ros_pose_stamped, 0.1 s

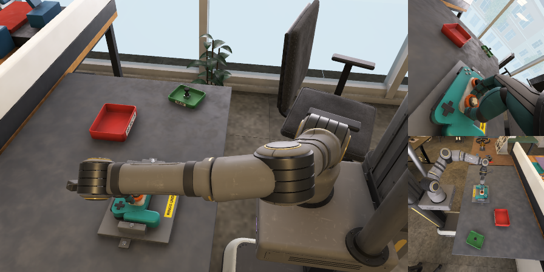R 475 115 942, 0 1 -100, -20 -98 -1, 25, tips 12 21 104, 20 59 105, 6 59 105. Base. Camera 263 524 1560, 8 -71 -70, -99 -13 1
pose: {position: {x: 0.4749, y: 0.1149, z: 0.9424}, orientation: {x: -0.995, y: 0.100, z: -0.001, w: 0.006}}
gripper: {position: 0.0254}
thumb: {thumb_x: 0.0120, thumb_y: 0.0211, thumb_z: 0.1041}
index: {index_x: 0.0199, index_y: 0.0588, index_z: 0.1051}
middle: {middle_x: 0.0056, middle_y: 0.0594, middle_z: 0.1049}
base: {forward: 0.0000, left: 0.0000, turn_left: 0.000}

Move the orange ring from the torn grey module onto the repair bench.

pose: {position: {x: 0.4744, y: 0.1159, z: 0.9431}, orientation: {x: -0.979, y: -0.204, z: 0.000, w: 0.001}}
gripper: {position: 0.0107}
thumb: {thumb_x: 0.0148, thumb_y: 0.0400, thumb_z: 0.0983}
index: {index_x: 0.0190, index_y: 0.0487, index_z: 0.1027}
middle: {middle_x: 0.0054, middle_y: 0.0485, middle_z: 0.1010}
base: {forward: 0.0001, left: 0.0000, turn_left: 0.000}
